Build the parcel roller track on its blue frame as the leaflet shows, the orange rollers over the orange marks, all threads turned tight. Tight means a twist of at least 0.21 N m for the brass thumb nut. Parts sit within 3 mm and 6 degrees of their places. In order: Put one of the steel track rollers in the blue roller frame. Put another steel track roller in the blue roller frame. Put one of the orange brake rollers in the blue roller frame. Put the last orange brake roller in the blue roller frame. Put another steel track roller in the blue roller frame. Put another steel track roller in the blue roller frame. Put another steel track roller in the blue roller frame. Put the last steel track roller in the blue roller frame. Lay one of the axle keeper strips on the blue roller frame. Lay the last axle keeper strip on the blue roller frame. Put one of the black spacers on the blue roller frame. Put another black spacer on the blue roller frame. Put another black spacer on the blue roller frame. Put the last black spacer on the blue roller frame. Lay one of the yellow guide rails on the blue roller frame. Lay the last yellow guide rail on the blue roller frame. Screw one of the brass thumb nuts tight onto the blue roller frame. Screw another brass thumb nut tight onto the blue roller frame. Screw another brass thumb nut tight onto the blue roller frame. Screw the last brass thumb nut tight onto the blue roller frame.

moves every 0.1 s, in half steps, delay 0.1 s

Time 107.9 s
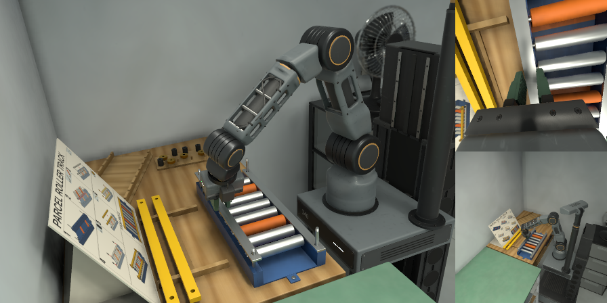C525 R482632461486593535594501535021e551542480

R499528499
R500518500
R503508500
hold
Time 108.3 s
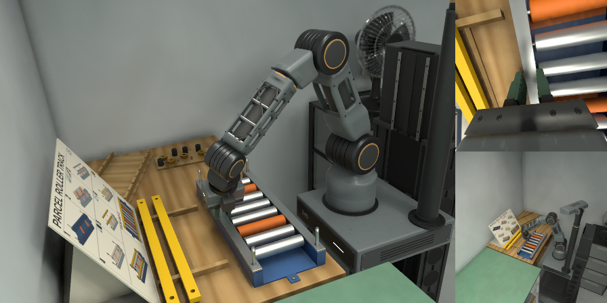C525 R482639461486593535594501535021e548544478

hold
hold
R500502500500500500510
R500502500500500500507
hold
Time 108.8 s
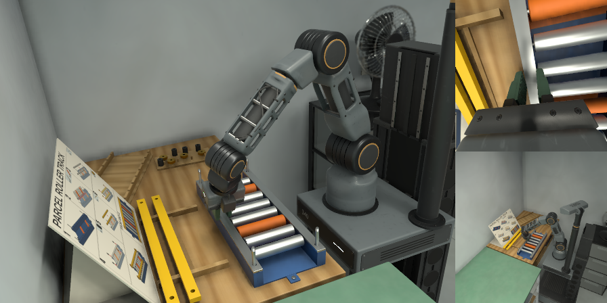C525 R482639461486593535594501535023e548544478

hold
R499486501
R497462506
R495446530497500500500
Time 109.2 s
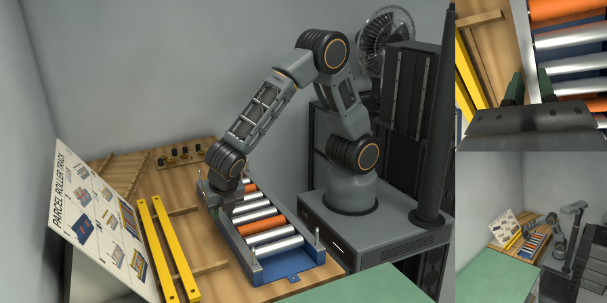C525 R482637462486593535594501535028e549544479

R487442565493500498500
R482452597492500497500
R477466615492500497500
R475478622490500495500
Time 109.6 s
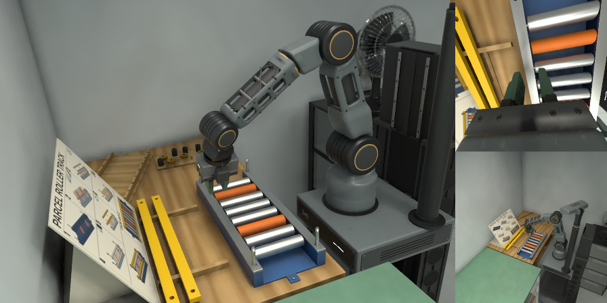C525 R479626477487595530594502535028e555540486

R475486625490500495500
R475490625490500495500
R475494625490500495500
R475498628490500495500
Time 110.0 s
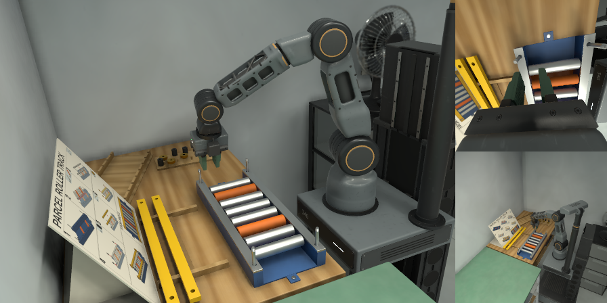C525 R473623505491597522594501535028e556540493

R475500628492500497500
R475502625492500497500
R475504625490500495500
R474508627490500495500
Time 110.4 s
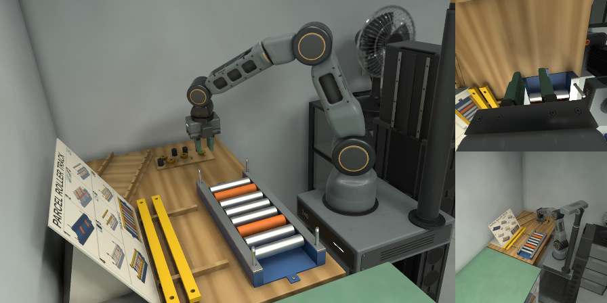C525 R468622532493599515594501535028e548543501

R475510628490500495500
R477516627490500495500
R475520625490500495500
R474530621492500497500
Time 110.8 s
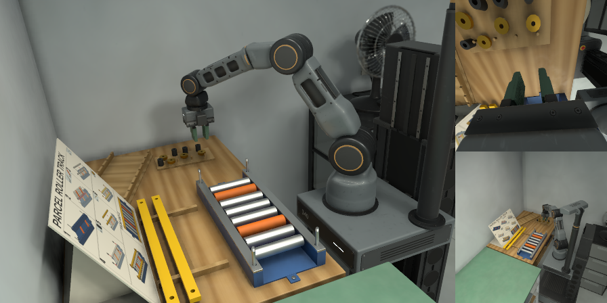C525 R463624560497600506594500535028e536551515

R475542617492500497500
R482552594494502497500
R488562563496502498500
R493550531
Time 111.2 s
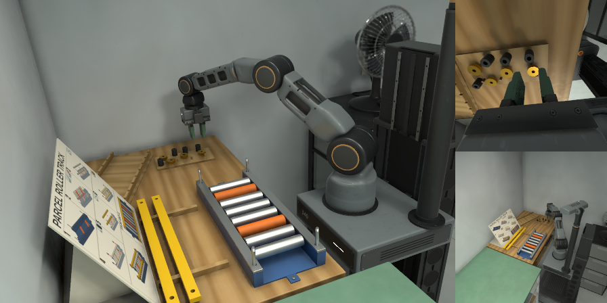C525 R458634582500600500594500534028e526567531

R495526510
hold
hold
hold
